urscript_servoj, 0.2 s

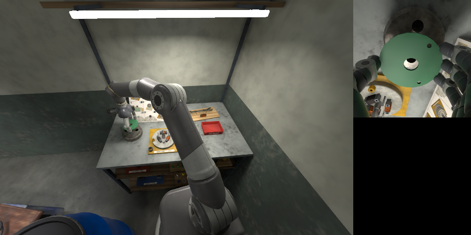R joints -11 47 30 70 -47 82 20, 654 317 124, 1 -1 -100, 100 -4 1, 101, tips 0 -65 176, 30 52 178, 0 60 178, -30 52 178. Torso joints 630. Camera 19 137 752, 69 -18 -70, -25 -97 0
servoj([-0.1951, 0.8152, 0.5241, 1.2185, -0.8206, 1.4249, 0.3545])
rq_move(85)
set_thumb([0.000, -0.065, 0.176])
set_index([0.030, 0.052, 0.178])
set_middle([0.000, 0.060, 0.178])
set_ring([-0.030, 0.052, 0.178])
set_torso([0.630])

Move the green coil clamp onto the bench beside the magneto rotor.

servoj([-0.2202, 0.8681, 0.5120, 1.1955, -0.8218, 1.3755, 0.3871])
rq_move(110)
set_thumb([0.000, -0.046, 0.176])
set_index([0.030, 0.040, 0.177])
set_middle([0.000, 0.050, 0.178])
set_ring([-0.030, 0.041, 0.177])
